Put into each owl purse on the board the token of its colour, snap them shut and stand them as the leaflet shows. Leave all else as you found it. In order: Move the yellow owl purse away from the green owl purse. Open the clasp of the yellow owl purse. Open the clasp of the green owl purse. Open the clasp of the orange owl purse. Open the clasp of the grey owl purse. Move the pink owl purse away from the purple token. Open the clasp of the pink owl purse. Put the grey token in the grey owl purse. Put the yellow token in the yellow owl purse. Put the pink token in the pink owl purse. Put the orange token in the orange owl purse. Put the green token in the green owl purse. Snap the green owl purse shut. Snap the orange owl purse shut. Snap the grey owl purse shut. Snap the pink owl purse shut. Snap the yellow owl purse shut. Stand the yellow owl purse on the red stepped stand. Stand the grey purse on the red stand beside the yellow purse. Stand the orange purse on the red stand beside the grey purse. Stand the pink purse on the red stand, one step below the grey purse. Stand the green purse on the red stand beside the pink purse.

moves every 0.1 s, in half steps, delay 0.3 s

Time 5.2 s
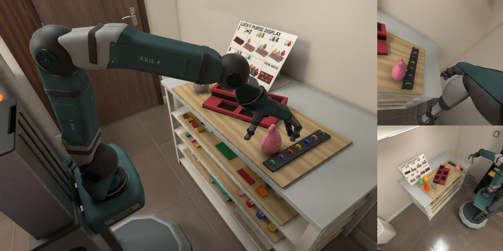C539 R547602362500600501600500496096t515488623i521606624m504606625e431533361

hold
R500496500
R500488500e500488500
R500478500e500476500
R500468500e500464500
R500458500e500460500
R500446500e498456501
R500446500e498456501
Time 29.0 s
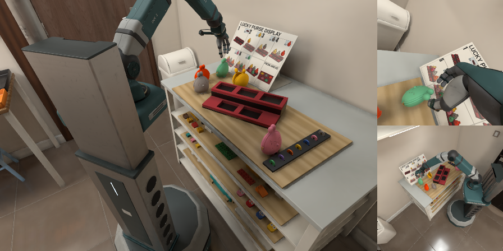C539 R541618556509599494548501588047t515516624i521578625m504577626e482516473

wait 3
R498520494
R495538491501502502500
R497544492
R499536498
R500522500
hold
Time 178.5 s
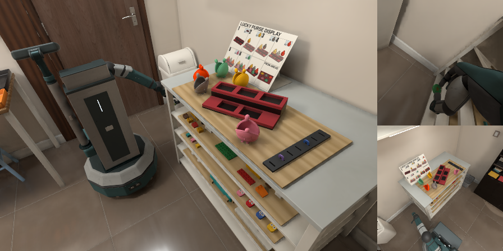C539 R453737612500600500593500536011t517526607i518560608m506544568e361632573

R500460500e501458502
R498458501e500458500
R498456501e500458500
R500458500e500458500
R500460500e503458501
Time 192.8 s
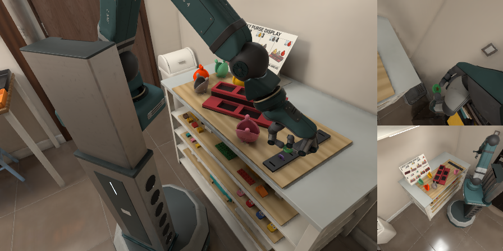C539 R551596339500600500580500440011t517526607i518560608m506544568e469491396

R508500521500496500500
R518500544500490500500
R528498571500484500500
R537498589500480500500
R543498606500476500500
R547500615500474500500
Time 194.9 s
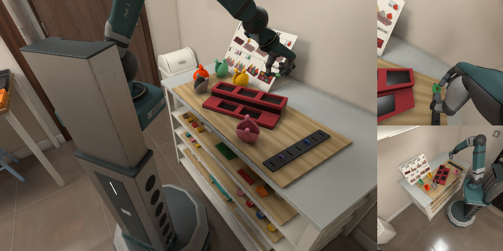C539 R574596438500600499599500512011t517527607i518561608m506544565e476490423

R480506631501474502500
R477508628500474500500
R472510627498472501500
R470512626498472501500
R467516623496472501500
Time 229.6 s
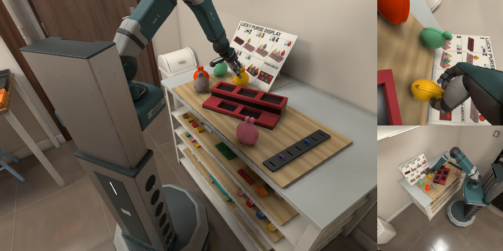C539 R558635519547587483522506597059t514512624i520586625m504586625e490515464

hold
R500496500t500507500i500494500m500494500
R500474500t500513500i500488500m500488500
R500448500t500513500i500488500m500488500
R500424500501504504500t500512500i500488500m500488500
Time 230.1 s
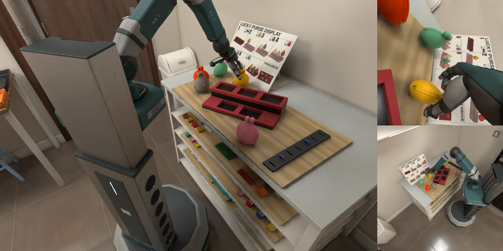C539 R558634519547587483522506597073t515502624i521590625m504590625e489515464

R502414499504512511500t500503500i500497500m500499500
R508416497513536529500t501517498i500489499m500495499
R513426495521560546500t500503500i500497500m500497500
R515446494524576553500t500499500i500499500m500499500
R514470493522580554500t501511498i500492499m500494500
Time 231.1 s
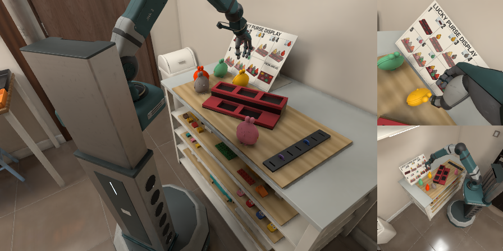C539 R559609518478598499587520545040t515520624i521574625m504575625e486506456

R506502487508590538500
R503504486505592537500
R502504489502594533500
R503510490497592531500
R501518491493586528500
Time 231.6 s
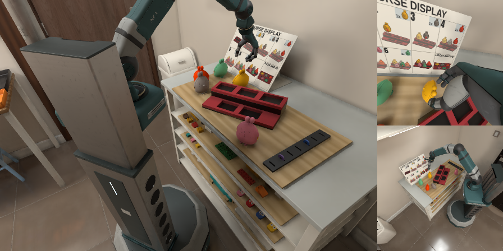C539 R559609516459586531586548482042t515518624i521575625m504576625e491511456

R499522492493570522500
R498520494493554515500
R499514496495536508500
R500510500498520505500
R500506500499508503500
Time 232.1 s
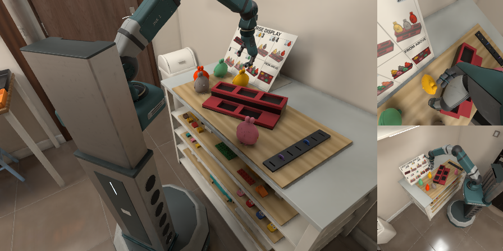C539 R560613515472580553539560431042t515518624i521575625m504576625e494516458

R500502500
hold
hold
R500518500
R501536502
R501548502
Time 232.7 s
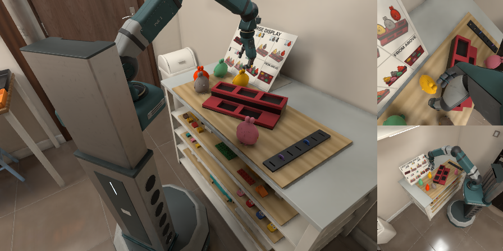C539 R560614515474580554534560428042t515518624i521575625m504576625e495517459

R503548501
R500544500
R500532500
R500518500
hold
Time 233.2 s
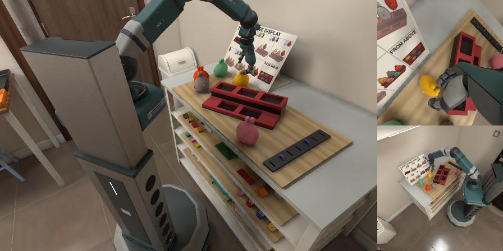C539 R560624515474580554534560428042t515518624i521575625m504576625e498522461

hold
hold
Rt500512500i500489500m500489500
hold
Rt500512500i500488500m500488500
Rt500505500i500495500m500495500
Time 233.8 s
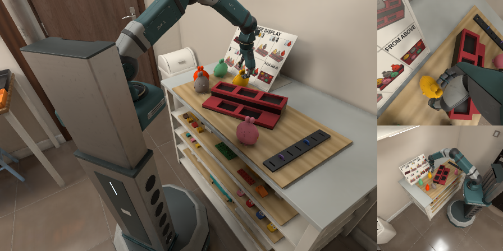C539 R560627515474580554535560428038t515520624i521573625m504573625e498523461

Rt500503499i500497499m500499499
Rt500502500i500495500m500496500
Rt500503500
hold
Rt500502499i500499499m500500499
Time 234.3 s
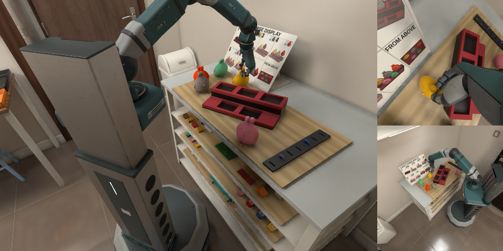C539 R560627515474580554535560428015t515532624i521562625m504563625e498523461

Rt501508497i499496498m501499499
Rt501513495i499493497m501497498
Rt501513496i499492497
Rm500495498
hold
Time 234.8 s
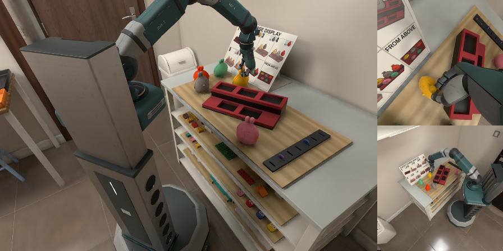C539 R560627515474580554535560428011t515534624i521559625m504561625e498523461

Rt500506499i500496499m500496499
R499488498500496500500
R497468497500488500500t500506498m500496498
R492442495500470500500t500508498i500495499m500495498
R486422490500450500500
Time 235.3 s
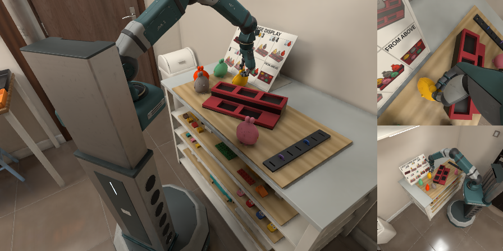C539 R560627515474580554535560428010t516535624i520558625m504561625e498523461

R482416485500430500500
R477416485500414500500t500510497i500494498m500495498
R475430484500404500500t500511497m500494498
R471452485500400500500t501513496i500493497
R468476484498400501500
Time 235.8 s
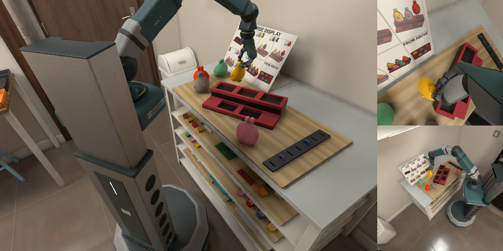C539 R556611512454580539561560448010t515534624i520557625m504561625e493514457

R469492486498400501500i500492497m500493497
R467504486500402500500
R467510486500402500500
R467514486500408500500
R470518488500416500500
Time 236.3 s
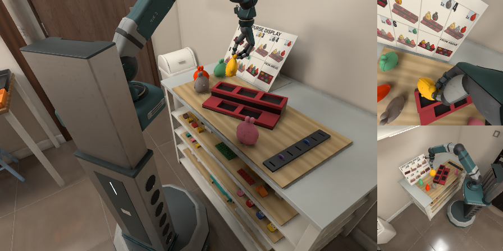C539 R548602506441580489579560515009t516535624i521557625m504560625e490509456

R474518488498430501500
R479514491498444501500
R485510493500462500500
R490508495500474500500t500513495i500494498
R495504498500486500500
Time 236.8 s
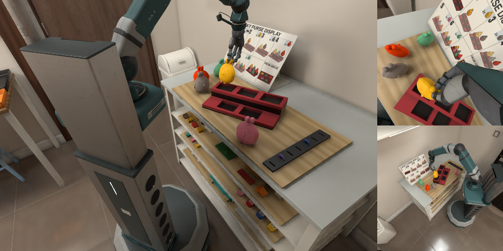C539 R541606502464580452548560564009t516535624i521556625m504560625e486507457

hold
hold
hold
hold
hold
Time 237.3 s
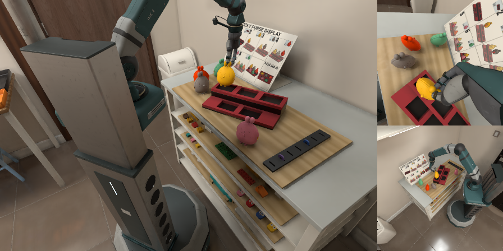C539 R540607501473580447537560571008t516535624i522556625m504560625e486507457

R508514497
R513530495500502500500
R511536496
R506530498500502500500
R499516498
hold
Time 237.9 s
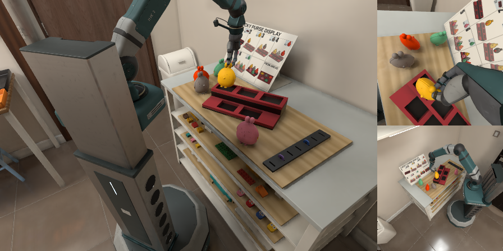C539 R541611500472580447538560571008t516535624i522556625m504560625e488509458

R500500500
hold
Rt499509498i499495499m501494498
Rt500503499i500498499m500498499
R499500498t500499500i500501500m500501500
Rt500497500i500504500m500503500
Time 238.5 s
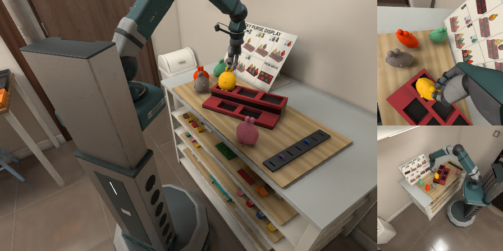C539 R542614500472580447538560570008t516535624i522556625m504560625e489510458

R499500496t500496500i500506500m500505500
Rt500483500i500519500m500516500
Rt500485500m500514500
R499498498
hold
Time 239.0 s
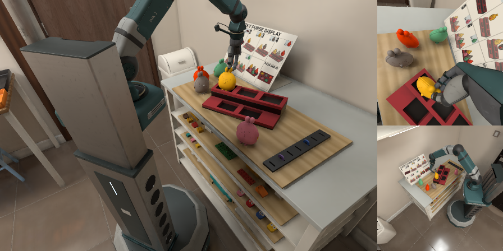C539 R541615499472580447538560570017t515531624i521561625m504565625e489510458

hold
hold
R500478500t500502500
R498454501t500506500i500498500m500498500
R489438506500492500500t500501500i500501500m500499500
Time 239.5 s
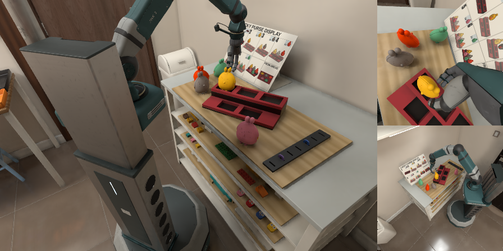C539 R541614499472580447538560570045t515517624i521577625m504577625e488510458

R475444513500478500500t500505500i500496500m500498500
R443476530500452500500t500498500i500499500
R414512544498426501500
R399532550498412501500
R397536551500410500500
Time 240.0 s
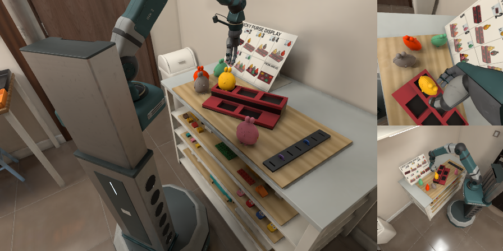C539 R538603501478580445530560574039t515521624i521575625m504576625e482504456

R401534545500414500500
R410530540500420500500
R429524533500436500500
R449518523500454500500
R469512514500470500500
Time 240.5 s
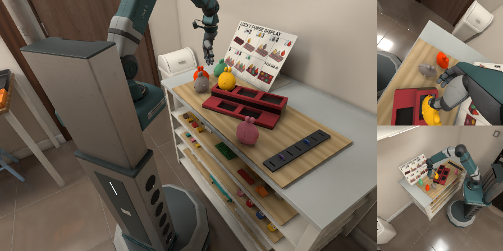C539 R514611513523580444470560574041t515519624i521575625m504575625e470502464

R481508507498482501500
R491504503
R496502501500498500500
R500500500
hold
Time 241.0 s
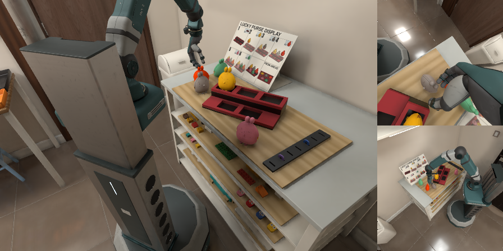C539 R505614518539580454448560560041t515519624i521575625m504575625e466502466

R502502499
R500516500
R498534501
R499546503
R501550502
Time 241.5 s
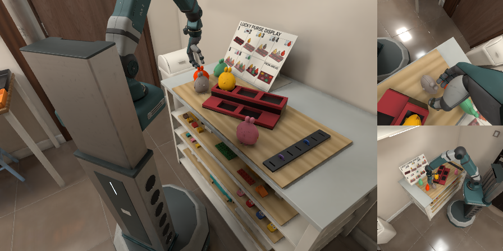C539 R505616518540580455448560560041t515519624i521575625m504575625e467502467

R501542502
R500532500
R500516500
R499506498
hold
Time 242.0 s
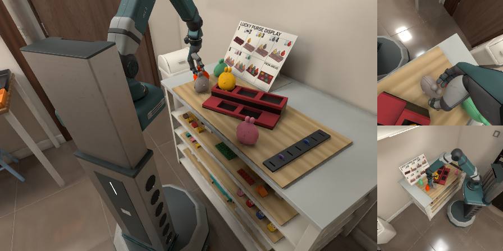C539 R504627519539580455448560560041t515519624i521575625m504575625e469507471

hold
Rt500505500i500495500m500494500
Rt500511500i500489500m500488500
Rt500511500i500489500m500488500
Rt500510500i500489500m500488500
Rt500509500i500496500m500494500
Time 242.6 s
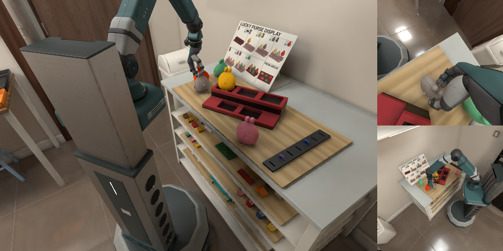C539 R504627519540580455448560560032t515523624i521570625m504569625e469507472

Rt500502500i500496500m500496499
Rt500499500i500499500
Rt500504498i499496499m500496498
Rt501511496i499493497m501496498
Rt501513496i499492497m501496498
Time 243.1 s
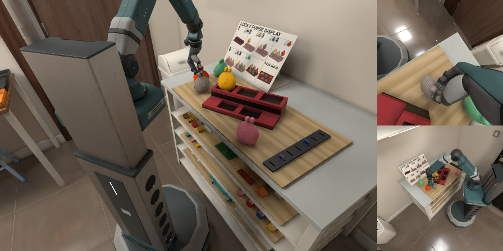C539 R504627519540580455448560560014t515532625i521561625m504560626e469507472

Rm501494498
Rm500494498
hold
R500496500m500494498
R502480499500502500500
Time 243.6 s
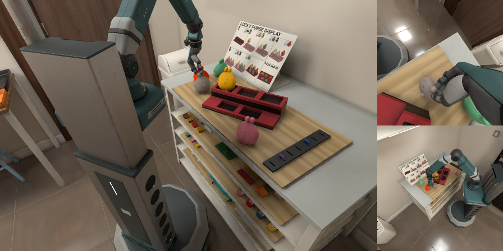C539 R504627519540580455448560560010t516533623i520558624m505559625e469507472

R504458499
R507436495500504500500
R512418493500508500500
R516400492500510500500
R520386491500512500500
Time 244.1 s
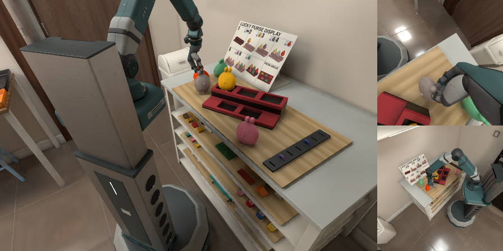C539 R505622518539580454448560561010t516533624i520558624m504559626e468504468

R521380488498514501500
R529380485498516501500t500512496m500494497
R550396473498528501500
R575418460500544500500
R598452447500556500500
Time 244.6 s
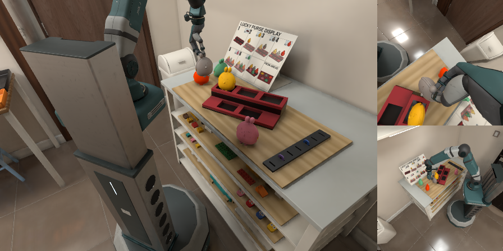C539 R510591515534580450456560567010t516533624i520558624m504558626e464495457

R610478440500562500500
R613494437498564501500
R615502436500562500500
R613512437500560500500
R609526438500558500500
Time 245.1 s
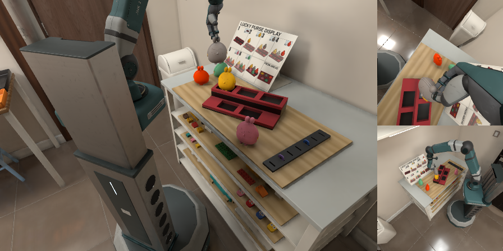C539 R531579503510580441487560579010t516534623i520558624m504558625e474496451

R593556446500550500500
R574582458502538499500t499511497
R549592471501526497500
R530586483501516497500
R517572489500510500500
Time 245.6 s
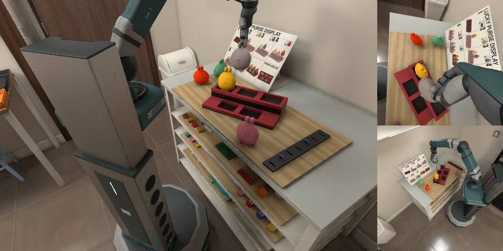C539 R556587488479580443527561575010t516534623i520558624m504558625e491507450

R514556493500506500500
R511540496501504497500
R506524498
R501510497
R500504500500500500500
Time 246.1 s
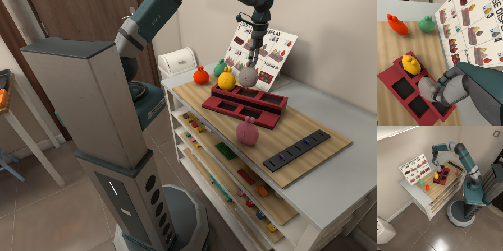C539 R563605484472580446536561571010t515533624i520558624m504558625e498514450

hold
hold
R494510500500484500500
R489522500500470500500
R492532501500476500500
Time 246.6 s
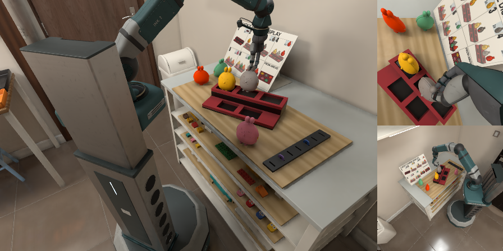C539 R563608484473580447537560571010t515533624i520558624m504558625e498514451

R496534501500490500500
R500524500
hold
hold
Ri501495499m500493497
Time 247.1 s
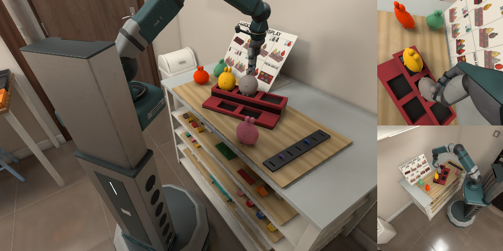C539 R562614484481580443526560576010t515533624i520558624m504558625e499516452

Rt499509497i500496499m500495498
R499500498t500503499i500499499m500498499
Rt500499500i499501500m500501500
R499498496t500497500i500503500m500503500
Rt500495500i500505500m500505500
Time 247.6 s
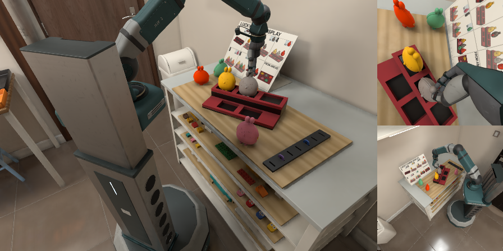C539 R562615483481580443526560576010t515533624i521558624m504559625e499516452

R499500498t500485500i500516500m501518499
R499500498i500515501m501516500
Rm500511500
Rt500496500m500503500
Ri500502500
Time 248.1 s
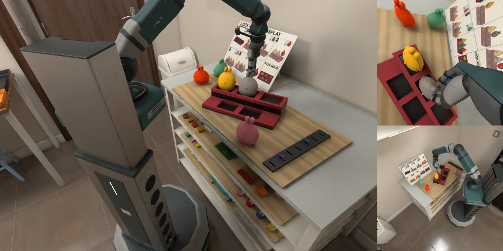C539 R562615483481580443526560576032t515523624i521569625m504571625e498516451

hold
R500496500t500502500i501500500
R500474500t500506500i500497500m500499500
R498450501500502500500t500501500i501500500m500499500
R492438507500514500500t500505500i500497500m500498500
R483438517500530500500t500498500i500501500m500499500
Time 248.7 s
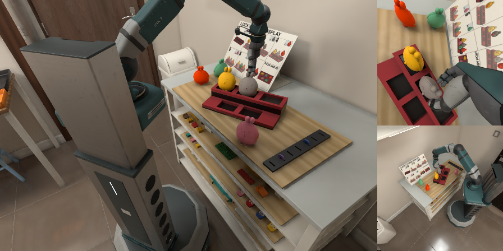C539 R562614483481580443526560576044t515518624i521576625m504577625e498515451

R468462533500556500500
R453486547501582502500i500501500
R445500552501594502500
R441502554500598500500
R439500554500598500500
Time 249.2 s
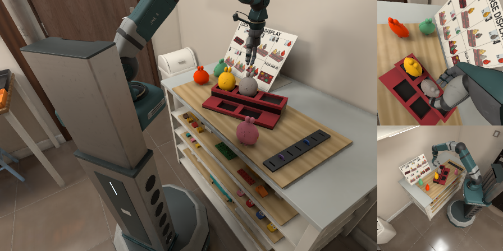C539 R555601489461580455552560561042t515519624i521575625m504575625e492509451

R437500555500598500500
R435500554500598500500
R433502555500600500500
R429502556500600500500
R428506559500598500500
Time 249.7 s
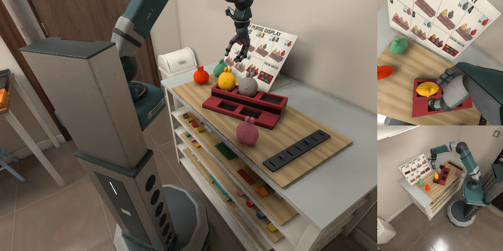C539 R540601504440580496580560506042t515518624i521575625m504575625e483503453

R425516562500598500500
R423528563500598500500
R423538563500596500500
R426544559498590501500
R438542551498574501500
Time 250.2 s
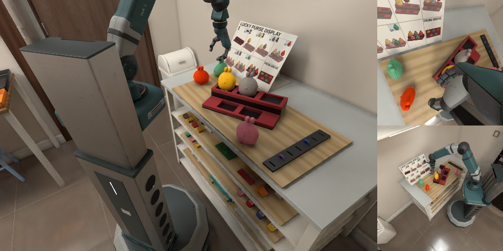C539 R520605523463580547550560438042t515518624i521575625m504575625e472499457

R454532538500556500500
R472520523500536500500
R483512513500520500500
R492506507500510500500
hold
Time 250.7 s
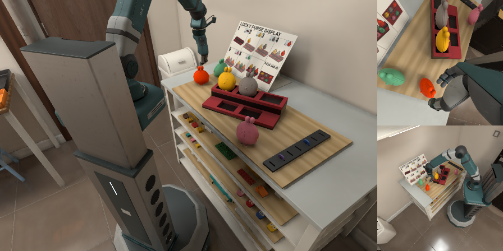C539 R507613535494580560508560420042t515518624i521575625m504575625e467502466

hold
hold
hold
hold
hold
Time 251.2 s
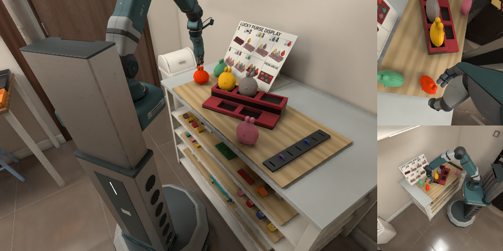C539 R506615536498580560503560420042t515518624i521575625m504575625e467502466

hold
R501516502
R501534504
R501548504
R501550502
R500542500
R500532500
R500518500
